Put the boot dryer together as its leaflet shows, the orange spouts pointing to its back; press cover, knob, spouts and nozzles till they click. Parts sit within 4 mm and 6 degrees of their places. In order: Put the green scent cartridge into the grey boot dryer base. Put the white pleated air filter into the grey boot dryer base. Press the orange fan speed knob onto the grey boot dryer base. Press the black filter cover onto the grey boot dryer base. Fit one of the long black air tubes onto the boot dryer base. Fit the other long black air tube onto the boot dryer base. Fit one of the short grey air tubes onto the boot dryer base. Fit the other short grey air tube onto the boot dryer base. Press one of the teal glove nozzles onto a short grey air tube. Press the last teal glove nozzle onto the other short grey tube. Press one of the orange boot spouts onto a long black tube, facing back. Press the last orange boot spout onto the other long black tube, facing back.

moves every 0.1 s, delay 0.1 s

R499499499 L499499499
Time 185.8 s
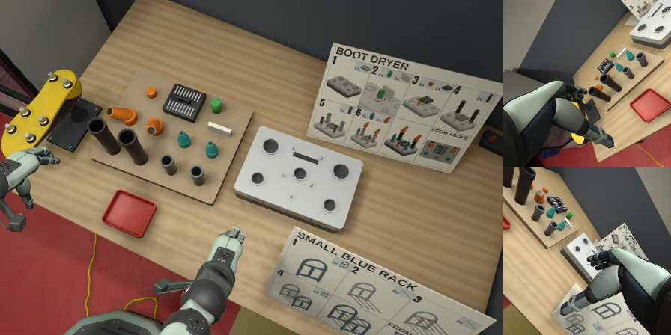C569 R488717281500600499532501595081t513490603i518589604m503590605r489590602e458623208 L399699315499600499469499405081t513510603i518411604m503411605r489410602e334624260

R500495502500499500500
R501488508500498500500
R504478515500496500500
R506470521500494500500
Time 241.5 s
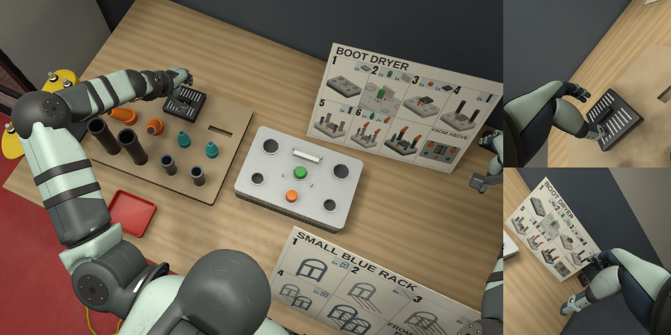C569 R614689321500600500524500597081t513490603i518589604m503590605r489590602e568627238 L455757399500600500461500408061t512497605i520424605m505424605r492466555e412664332

L500512500500499499500t500494500i500508500m500507500
L500516500t500490500i500511500m500510500
L500517500500499500500t500489500i500511500m500511500
L500516500t500489500m500511500
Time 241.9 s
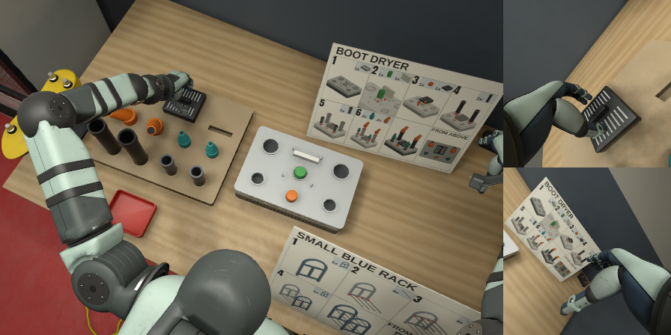C569 R614689321500600500524500597081t513490603i518589604m503590605r489590602e568627238 L455762399501600500462500408046t512491605i520433605m505432605r492466555e413666333

L500513499t500491500i500505500m500505500
L500507499t500497500i500504500m500505500
Lt500497500
Lt501494499i500503500m500505499
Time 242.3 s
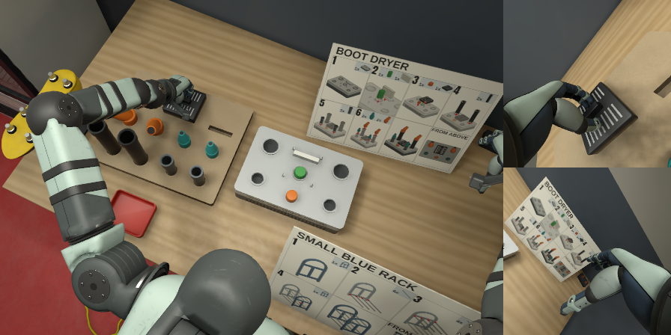C569 R614689321500600500524500597081t513490603i518589604m503590605r489590602e568627238 L455767400500600500462500408029t513482605i520440605m505440605r492466555e414669335

Lt500499500i500501500m500501500
Lt500499500i500501500m500501500
Lt500498500i500504500m500504500
Lt500495500
Li500505500m500505500
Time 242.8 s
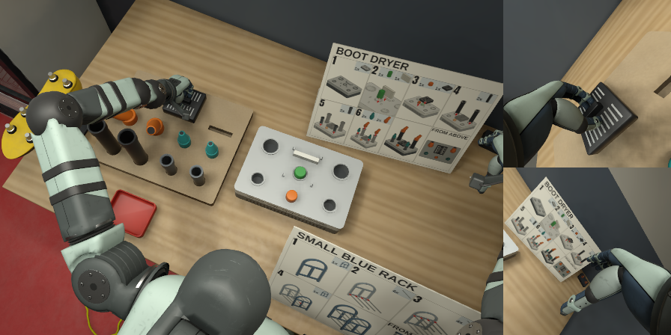C569 R614689321500600500524500597081t513490603i518589604m503590605r489590602e568627238 L455767400500600500462500408024t513479605i520443605m505443605r492466555e414670335

Lt500496500i500505500m500504500
Lt500496500i500505500m500504500
Lt500496500i500505500m500505500
Lt500496500i500505500m500505500
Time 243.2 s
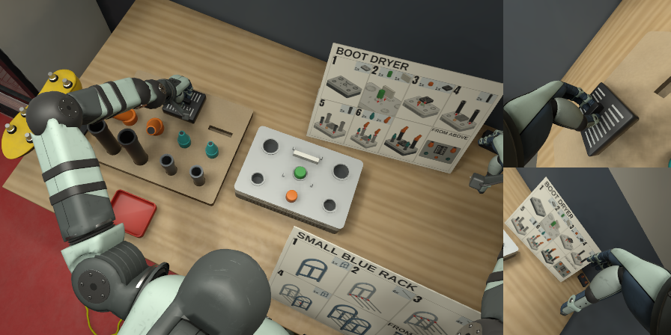C569 R614689321500600500524500597081t513490603i518589604m503590605r489590602e568627238 L455767400500600500462500408012t513474604i520449605m505449605r492466555e414670335

Lt499500500i500501500m500501500
Lt500492497i499503498m500503498
Lt501484494i498506497m500505496r500500498
Lt502479492i498509497m500508496
Lt502481493i498509497r500500497
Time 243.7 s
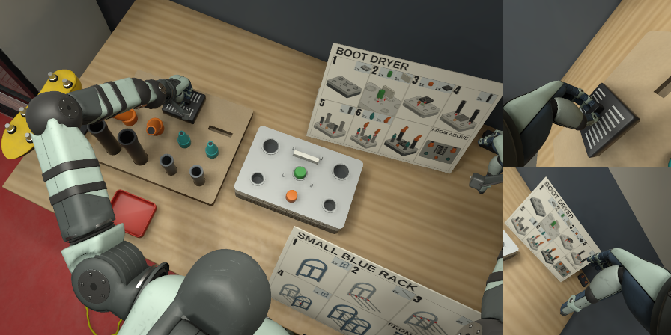C569 R614689321500600500524500597081t513490603i518589604m503590605r489590602e568627238 L455767400500600500462500408008t513471604i520451605m505451605r492466554e414670335

Lt502482493m499509496
Li499510496r500500498
Lr500500498
hold
L500498499i498509497r500500498
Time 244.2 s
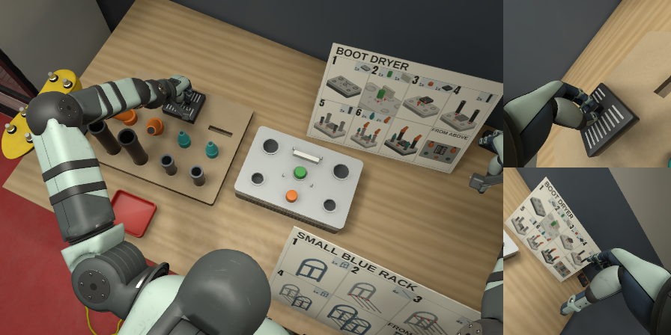C569 R614689321500600500524500597081t513490603i518589604m503590605r489590602e568627238 L455767400500600500462500408007t513471604i520451605m505451605r492466551e414670335

L500490499
L501479498500501500500r500500498
L506467494500503500500
L512459490500506500500
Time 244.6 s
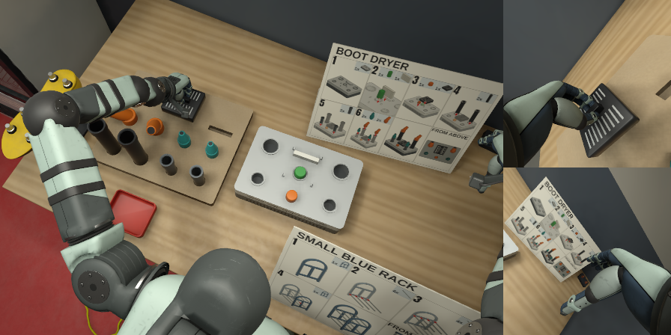C569 R614689321500600500524500597081t513490603i518589604m503590605r489590602e568627238 L455763400500600500461500408007t513470604i520451605m505451605r492466549e413667334

L520458486500511500500r500499499e497479489
L527462482500515500500
L531471479500517500500
L533478478500518501500
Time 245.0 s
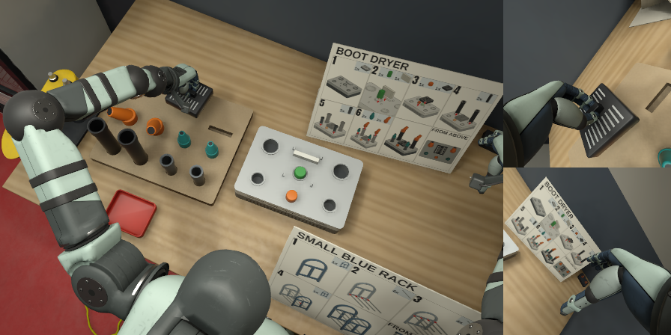C569 R614689321500600500524500597081t513490603i518589604m503590605r489590602e568627238 L463747394501600500448500414007t513470604i520451605m505451605r492465548e411658329

L534484478500519501500i498510496r500499499
L533488477500519500500
L532491477500518499500
L533492478500518500500
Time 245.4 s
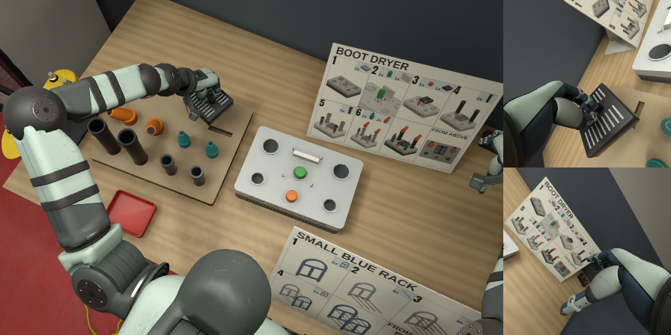C569 R614689321500600500524500597081t513490603i518589604m503590605r489590602e568627238 L477740385500600500427500432007t513470604i519451605m505451605r492464547e415652327

L533495478500518500500
L533497478500518500500
L533498478500518500500e516502506
L533499478500518500500e518503507
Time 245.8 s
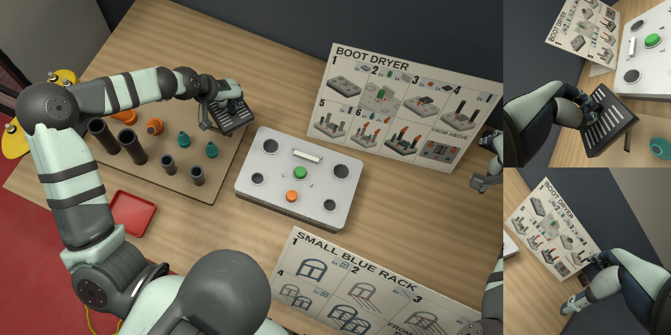C569 R614689321500600500524500597081t513490603i518589604m503590605r489590602e568627238 L491738376500600500412500453007t513470604i519451605m505451605r492464547e422650328

L532500478500518499500
L532500478500518499500
L532502478500518500500
L533503478501518500500
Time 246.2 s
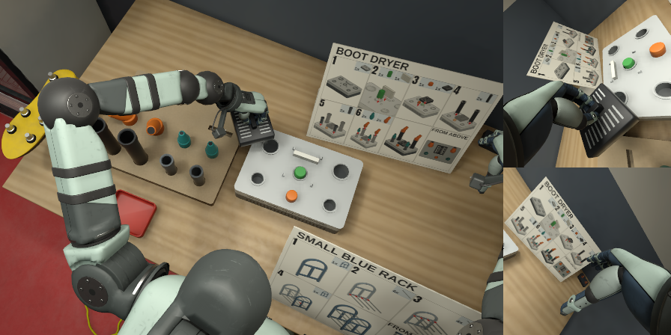C569 R614689321500600500524500597081t513490603i518589604m503590605r489590602e568627238 L505738367500600500402500479007t513470604i519451605m505451605r492464547e430651331

L533504478501518500500
L532504478500518500500
L532506478500518500500
L532507478500518499500
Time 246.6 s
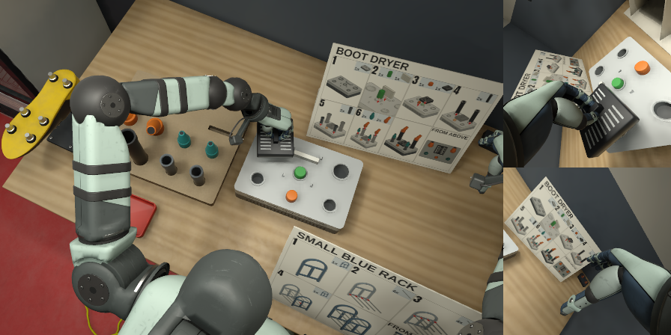C569 R614689321500600500524500597081t513490603i518589604m503590605r489590602e568626238 L520740358500600500400500506007t513470604i519451605m505451605r492464547e442652332

L531508479500517499500
L527509482500516500500
L520509486500512500500
L513507490500507499500
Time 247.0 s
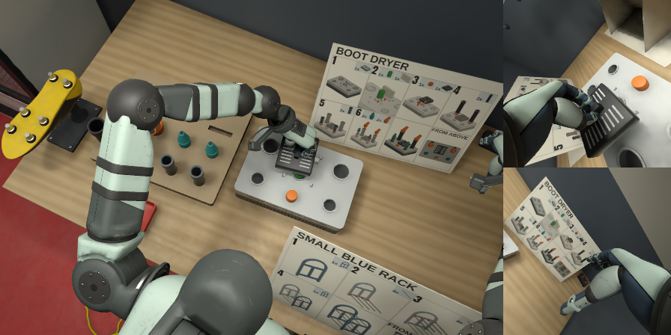C569 R614689321500600500524500597081t513490603i518589604m503590605r489590602e568626238 L533744349500600500405500531007t513470604i519451605m505451605r492464547e455657333

L505504495500503499500
hold
hold
L499499500500500500500
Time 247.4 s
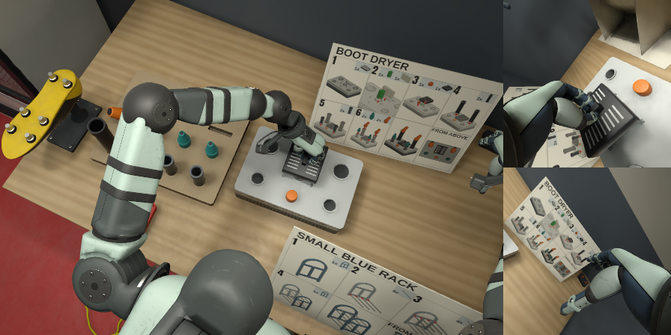C569 R614689321500600500524500597081t513490603i518589604m503590605r489590602e568626238 L537746346501600500407501537007t513470604i519451605m505451605r492464547e459659333

hold
hold
hold
hold
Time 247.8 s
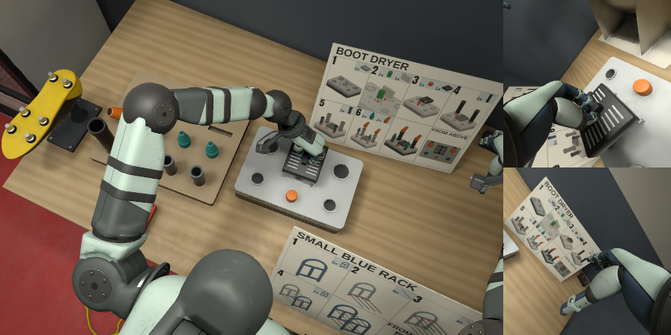C569 R614690321500600500524500597081t513490603i518589604m503590605r489590602e568626238 L537746347500600500407501537007t513470604i519451605m505451605r492464547e459659333

L497499499
hold
L497499500
hold
hold
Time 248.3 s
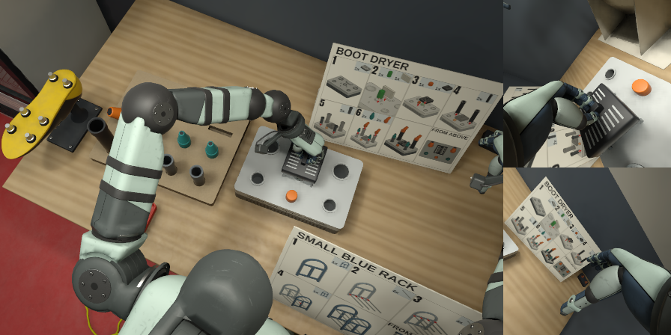C569 R614689321500600500524500597081t513490603i518589604m503590605r489590602e568626238 L536746347501600500407501537007t513470604i519451605m505451605r492464547e459659333

hold
L498504499499501499500
L497509500498501498500
L497511500497501497500
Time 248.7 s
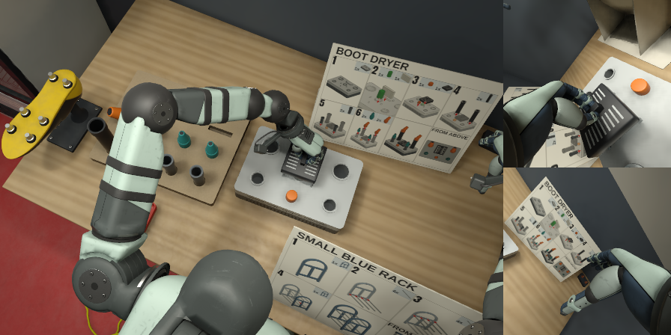C569 R614689321500600500524500597081t513490603i518589604m503590605r489590602e568626238 L536747346501600499408502538007t513470604i519451605m505451605r492464547e458660334

L497510500497501497500
L497507500
L498505500500500499500
L499505499
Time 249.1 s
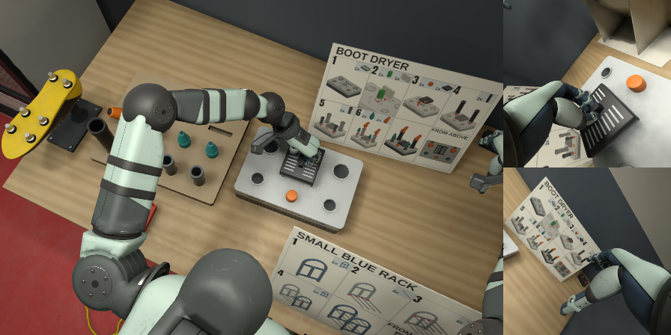C569 R614690321500600500524500597081t513490603i518589604m503590605r489590602e568626238 L535751347504600495408506539007t513470604i519451605m505451605r492464547e457664336

L499507499
L499508499
L499509499
L499506499
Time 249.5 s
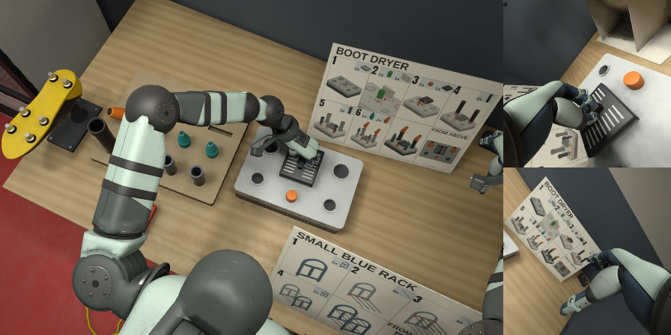C569 R614689321500600500524500597081t513490603i518589604m503590605r489590602e568626238 L535754347505600496408506539007t513470604i519451605m505451605r492464547e458666336

hold
hold
hold
L498508499
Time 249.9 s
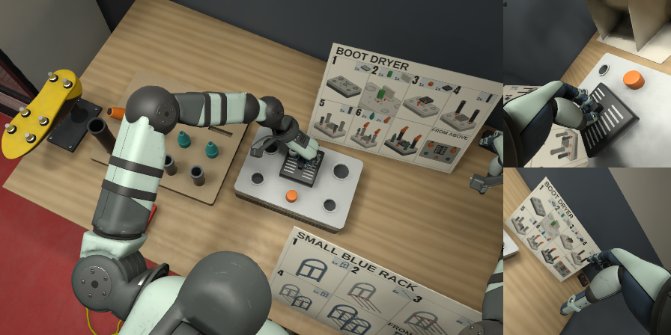C569 R614689321500600500524500597081t513490603i518589604m503590605r489590602e568627238 L535755347505600496408506539007t513471604i519452605m505451604r492464547e458666337

L497513500
L497516500t501482493m500507497
L497519500
L497519500
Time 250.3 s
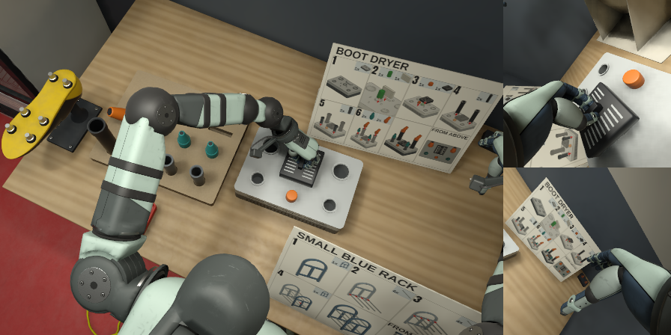C569 R614689320500600500524500597081t513490603i518589604m503590605r489590602e568627239 L535755347506600496408507539006t513471604i519452605m505452604r492464547e458667337

hold
hold
hold
hold
L497512500
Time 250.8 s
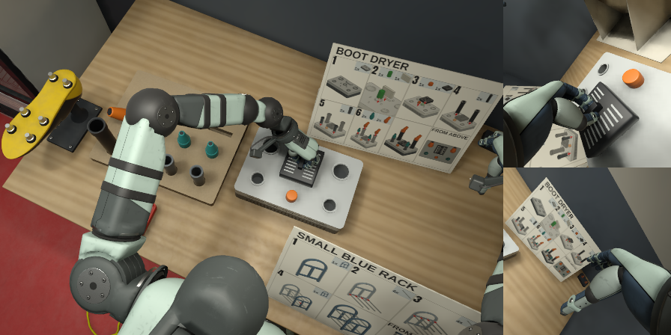C569 R613689320500600500524500597081t513490603i518589604m503590605r489590602e568627239 L535755347506600496408507539006t513471604i519452605m505452604r492464547e459668337

L497506499
L498501499
L498497499
L498497499
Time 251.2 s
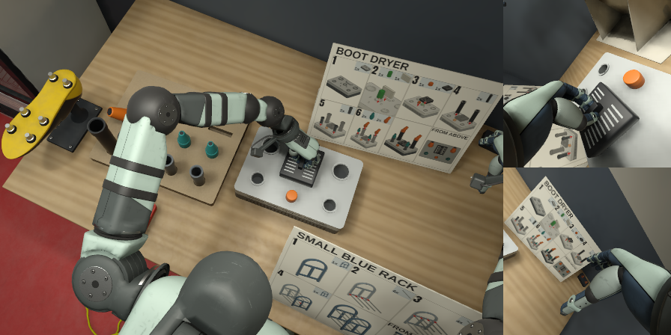C569 R614690321500600500524500597081t513490603i518589604m503590605r489590602e568627239 L535755347505600496408506539007t513471604i519451605m505451604r492464547e459667337

hold
hold
Lt503482493i499509497m499509496
L499498499
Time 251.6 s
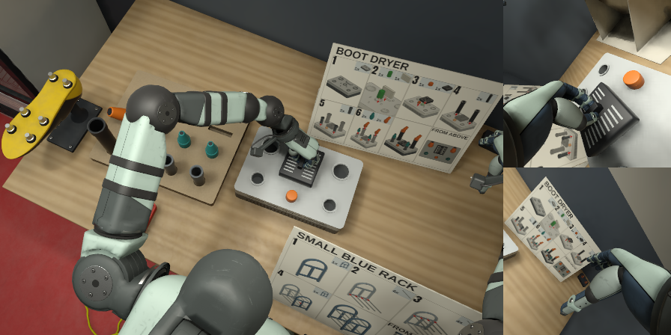C569 R614689321500600500524500597081t513490603i518589604m503590605r489590602e568627238 L535755347505600496408506539007t512471604i519451605m505451605r492464547e458666336

L499497499e498504502
L499497499e498503502
hold
hold
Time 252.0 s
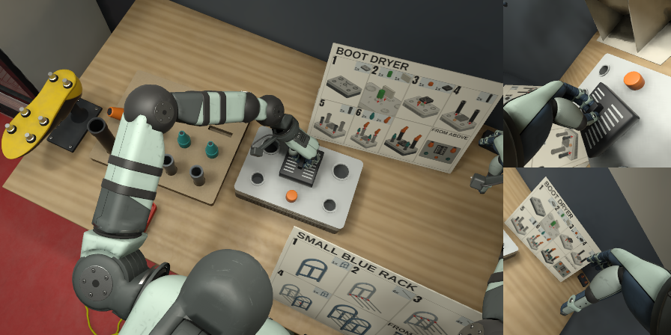C569 R614689321500600500524500597081t513490603i518589604m503590605r489590602e568627238 L535754347505600496408506539007t513471604i520451605m505451604r492464547e457666337

L499499499
hold
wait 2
L499497499
L499495499
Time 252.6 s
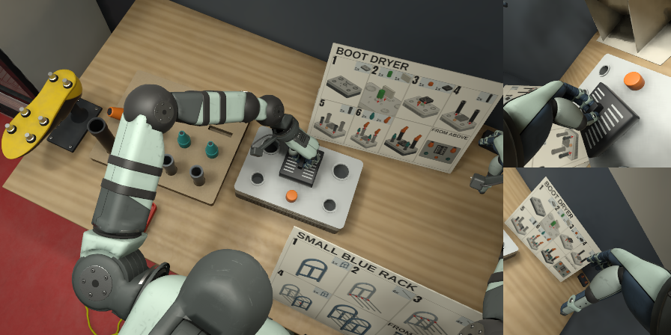C569 R614689321500600500524500597081t513490603i518589604m503590605r489590602e568626238 L535754347505600496408506539007t513471604i520451605m505451604r492464547e457666337

L500494499501500501500
L502495498503500501500
L502496498503500501500
L501497499502500501500
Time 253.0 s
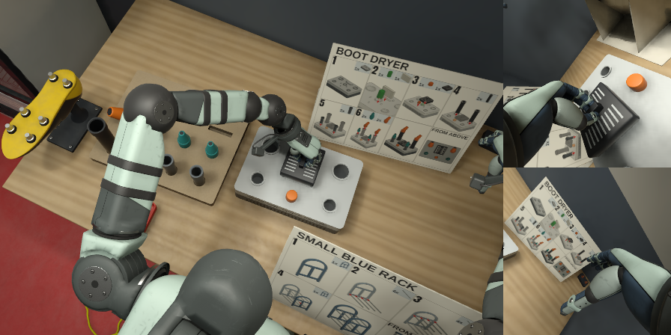C569 R614689321500600500524500597081t513490603i518589604m503590605r489590602e568626238 L536752346504600498408504539007t513471604i520451605m505451604r492464547e458664336

L499498499
hold
hold
hold
L500500499501500500500
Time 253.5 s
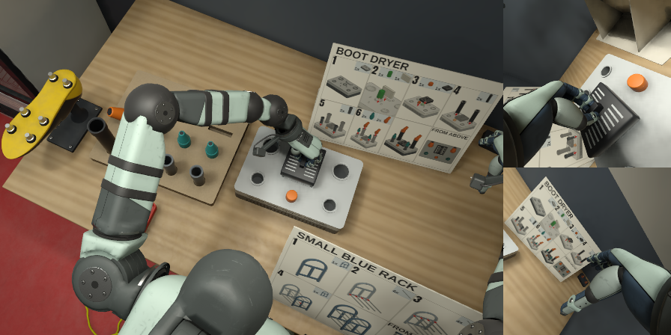C569 R614689321500600500524500597081t513490603i518589604m503590605r489590602e568626238 L536751347503600499408503539007t513471604i520451605m505451605r492464547e458663335

L500501498
L500502498
L499504499
L499505500
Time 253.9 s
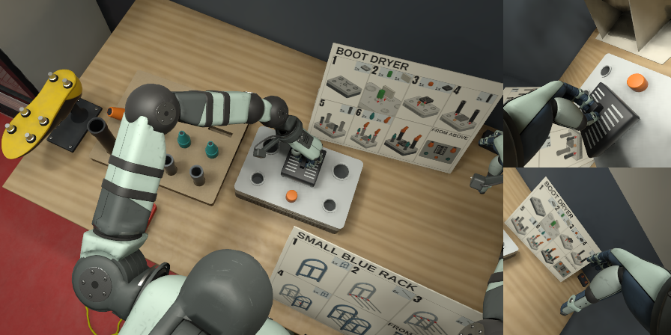C569 R614689321500600500524500597081t513490603i518589604m503590605r489590602e568626238 L536752346503600500408502539007t513471604i520451605m505451605r492464547e459663335

L499505499
L499504499
L499504499
hold
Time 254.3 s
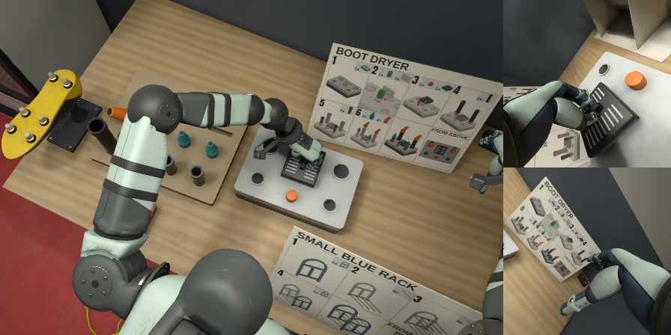C569 R614689321500600500524500597081t513490603i518589604m503590605r489590602e568626238 L536754346503600500408503539007t513471604i520451605m505451605r492464547e460664335

hold
hold
L498504500
L497510500
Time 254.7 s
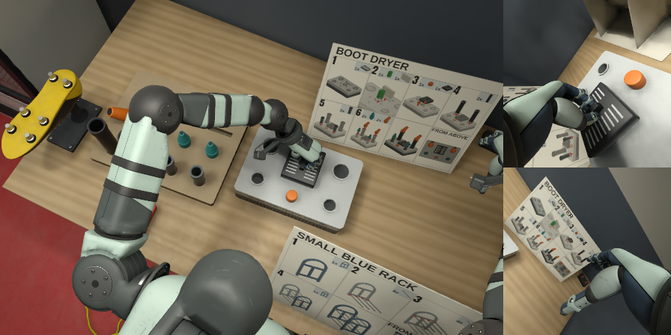C569 R614689321500600500524500597081t513490603i518589604m503590605r489590602e568626238 L536755346503600500408503539007t513471604i520451605m505451605r492464547e460665336

L497513500
L497516500
L497516500500499501500
hold
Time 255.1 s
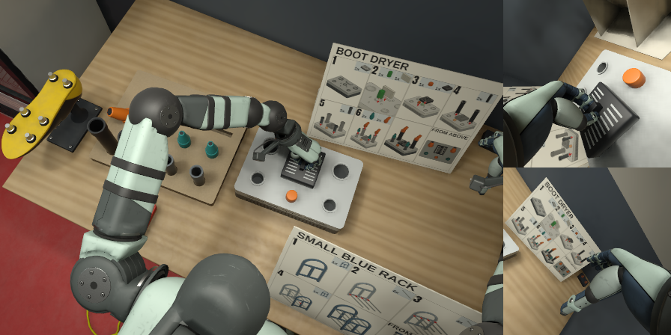C569 R614689320500600500524500597081t513490603i518589604m503590605r489590602e568626238 L536756346504600501408504539006t513471604i520452605m505452604r492464547e460666336

hold
hold
hold
L497509500
L497504500
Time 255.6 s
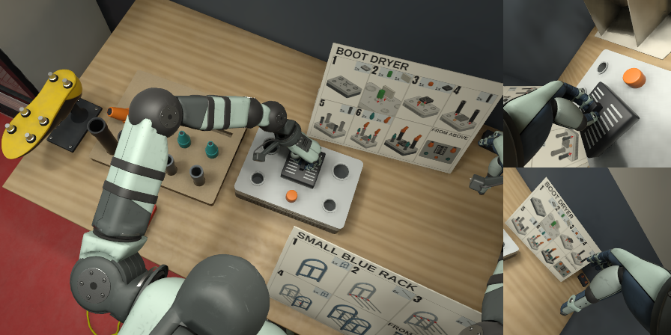C569 R614689321500600500524500597081t513490603i518589604m503590605r489590602e568627239 L536756346504600501408503539006t513471604i520452605m505452604r492464547e460666336

L498499499
L498495499
L498495499
hold
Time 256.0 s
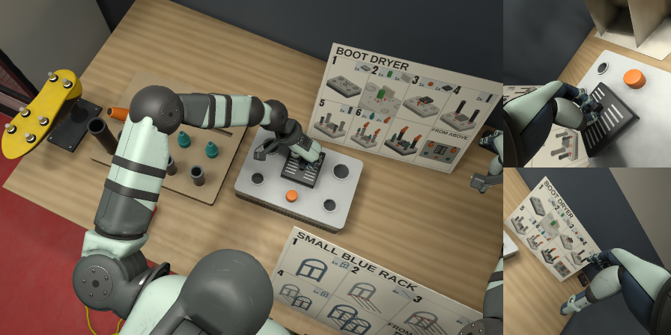C569 R614690321500600500524500597081t513490603i518589604m503590605r489590602e568627239 L536755346503600500408502538007t513471604i520451605m505451605r492464547e460665336

hold
L499496499
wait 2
L499498499t501491497i499505498m500505498
L499499499t500499500i500501500m500501500
L498500499t500501500i500499500m500499500
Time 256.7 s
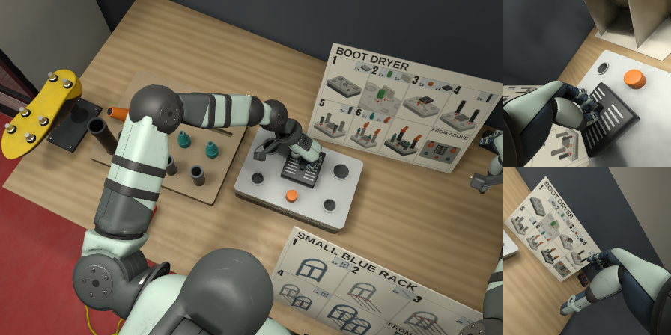C569 R614689321500600500524500597081t513490603i518589604m503590605r489590602e568626238 L536755346503600500408503538008t513471604i520451605m505451605r492464547e460665336

L498501499i500499500
Lt500500499i500499500m500499500
L499499499t500501500i500499500m500499500
L499492499t500505500i500494500m500495500
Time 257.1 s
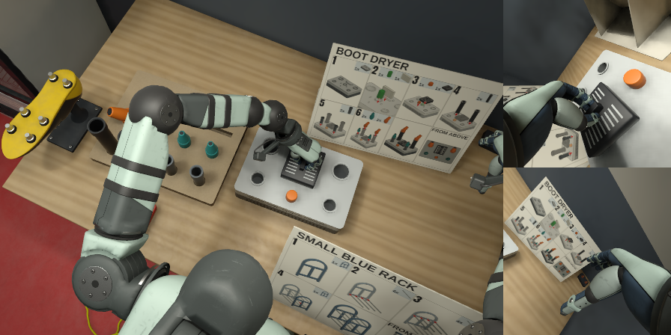C569 R614689321500600500524500597081t513490603i518589604m503590605r489590602e568626238 L536756346503600501408503538011t513473604i520449606m505449605r492464547e460665336

L497482499t500509500i500491499m500491499r500501504
L488473500500497500500t500511500i500489499m500489500
L477469501500494500500t500512500i500489500m500488500r500500505
L464470502500490500500t500512500i500489500m500488500r500501505
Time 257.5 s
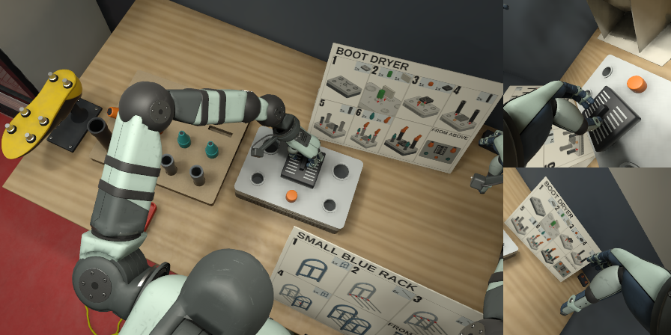C569 R614690321500600500524500597081t513490603i518589604m503590605r489590602e568626238 L533747346503600501407502536029t513482604i520440605m505440605r492465550e457660334

L454474503500488500500t500512500i500489500m500488500
L448480504499486501500t500512500i500488500m500489500r500501503e450482490
L447484505499485501500t500512500i500488500m500489500
L447487505500485500500t500512500i500489500m500489500
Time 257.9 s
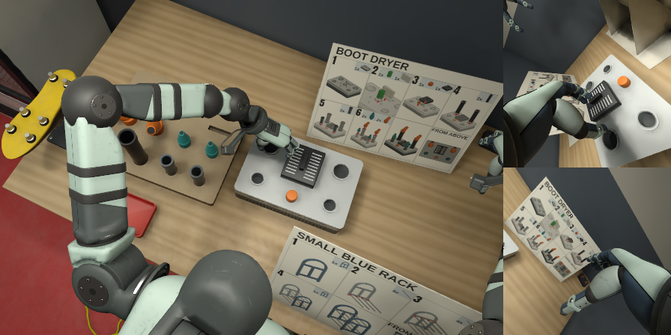C569 R614689321500600500524500597081t513490603i518589604m503590605r489590602e568626238 L514737348502600501402502517057t513496604i520426605m505426605r492466555e438650330

L446488504500485500500t500512499i500489499m500488500
L445491504499485501500
L445492504499484501500
L445493504500484501500i500498500m500498500
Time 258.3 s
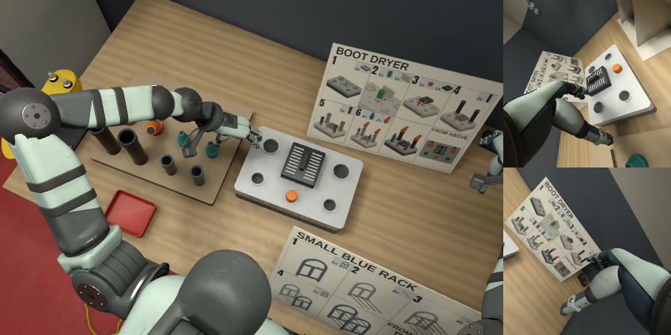C569 R614689321500600500524500597081t513490603i518589604m503590605r489590602e568627238 L491733351502600501400502495081t513508604i520413605m505413605r492466555e416646323

L448494504500485501500
L460496503499489501500
L473498502500493501500e479507487
L481499501500494501500e476518493
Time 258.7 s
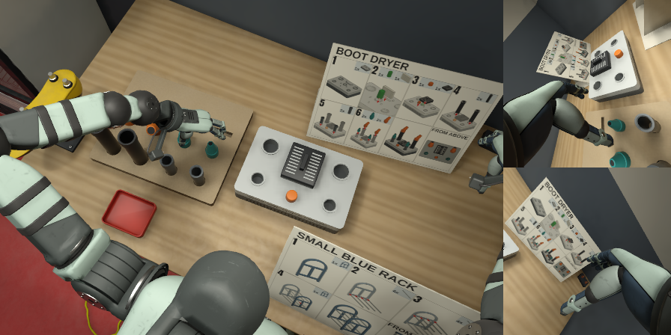C569 R613689321500600500524500597081t513490603i518589604m503590605r489590602e568627238 L472731353502600501403502475081t513509603i520412605m505412605r492466555e398647312

L482498501500494500500e463546498
L480498501500494500500e461566502
L469497502500492500500e466579499
L456497503499488501500
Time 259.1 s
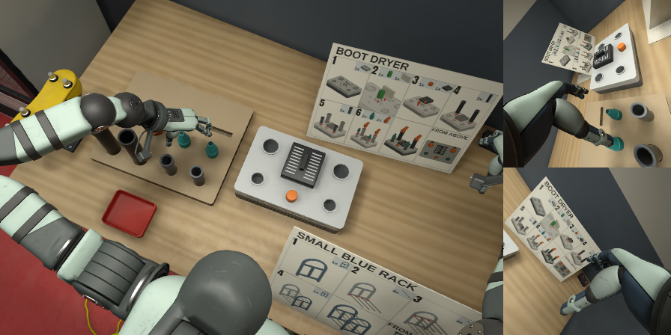C569 R614689321500600500524500597081t513490603i518589604m503590605r489590602e568627239 L464730354502600501406502467081t513509603i520412605m505412605r492466555e384665310

L448498504499485501500
L445499504500484501500e492559487
L449500503499486501500e493535482
L457501502499488502500e491512479
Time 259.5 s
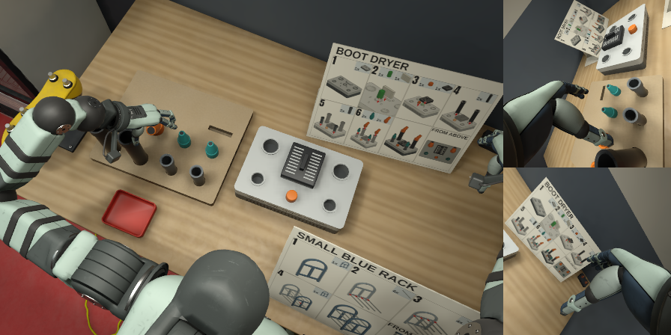C569 R614689321500600500524500597081t513490603i518589604m503590605r489590602e568627239 L442730356502600501415502448081t513509603i520412605m505412605r492466555e376698305

L464501502500489502500e491500481
L470502502500491502500e492497483
L476503501500493501500e494499486
L485503500500495500500e497500492
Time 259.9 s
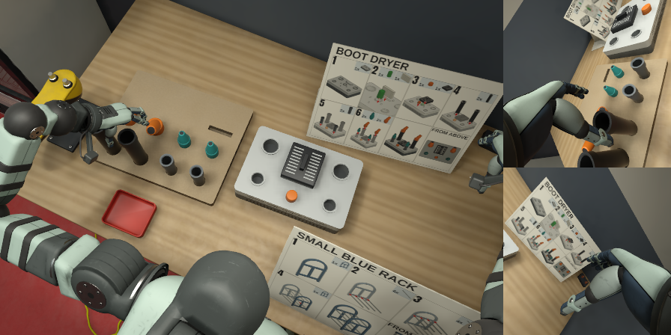C569 R614689321500600500524500597081t513490603i518589604m503590605r489590602e568627239 L428731357500600500423500436081t513509603i520412605m505412605r492466555e372702297

L493501500
hold
hold
hold
hold
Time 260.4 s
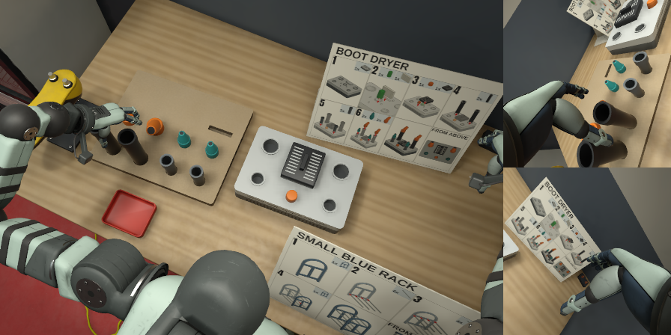C569 R614689321500600500524500597081t513490603i518589604m503590605r489590602e568627239 L425732358501600500425501434081t513509603i520412605m505412605r492466555e371703294

hold
L502499498
L503499498
hold
hold
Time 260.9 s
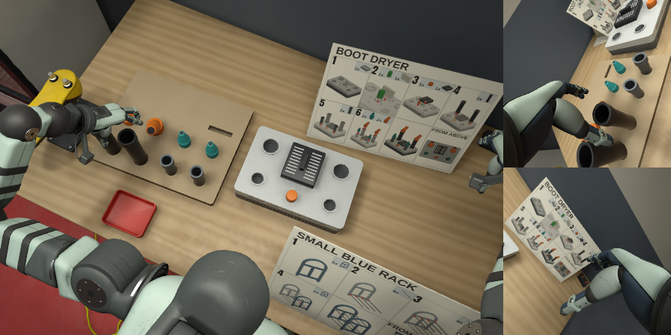C569 R614689321500600500524500597081t513490603i518589604m503590605r489590602e568627239 L425732357501600500425501434081t513509603i520412605m505412605r492466555e371703295

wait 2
L500499499e498492498
Le496487494
Le496485495
Le497487496
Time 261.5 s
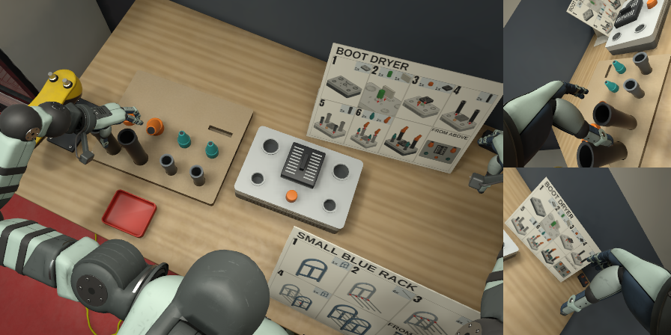C569 R614689321500600500524500597081t513490603i518589604m503590605r489590602e568627239 L425732358501600500425501434081t513509603i520412605m505412605r492466555e370700293

L500499499e497487496
Le498489496
L499499498500500501500e498488496
L500498499e500487496
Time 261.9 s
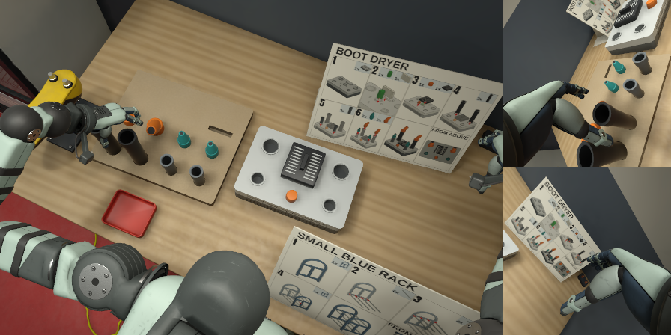C569 R614689321500600500524500597081t513490603i518589604m503590605r489590602e568627239 L425732358501600500425500434081t513509603i520412605m505412605r492466555e369695291

Le499488497
Le498487496
Le499484495
L500499499501500500500e500484495
